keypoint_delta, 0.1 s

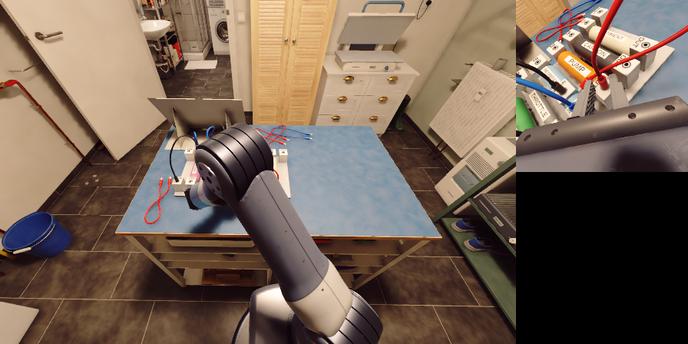R -60 599 504, 53 49 69, 80 -1 -61, 25. Base. Camera 692, 0 74 68, 100 0 0

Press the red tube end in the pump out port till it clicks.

R503502504 B500500500
